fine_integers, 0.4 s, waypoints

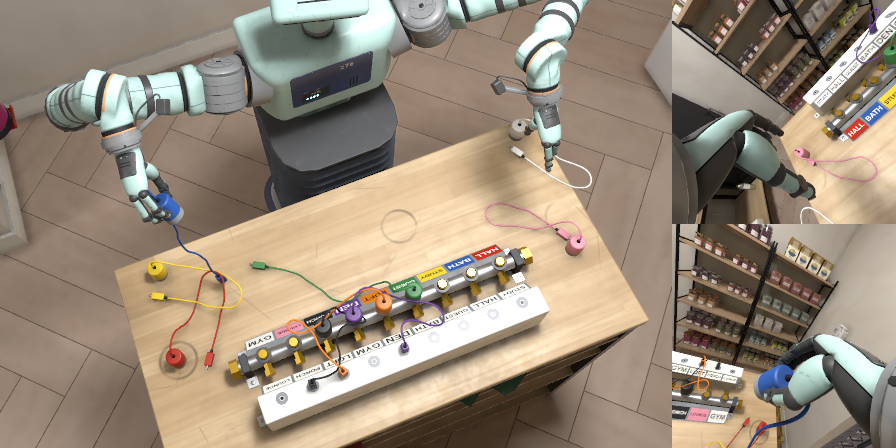R 374 -400 468, 33 26 -91, 90 -39 22, 27, tips 13 16 105, 19 55 105, 5 57 105. L 443 308 279, 0 0 -100, -100 0 0, 52, tips 12 5 105, 13 -83 105, 6 -37 62. Base. Camera 970 -275 1572, -38 11 -92, 37 93 -4
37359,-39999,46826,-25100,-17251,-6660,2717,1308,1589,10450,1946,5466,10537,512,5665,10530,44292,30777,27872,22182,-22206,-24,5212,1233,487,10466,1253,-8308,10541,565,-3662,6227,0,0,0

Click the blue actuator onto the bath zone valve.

38743,-40450,50058,-25399,-17009,-7056,1232,1617,4512,9539,1726,3836,9937,441,4258,9902,44289,30794,27872,22181,-22204,-18,5242,1240,563,10412,1269,-8377,10513,566,-3663,6238,-12,-11,0
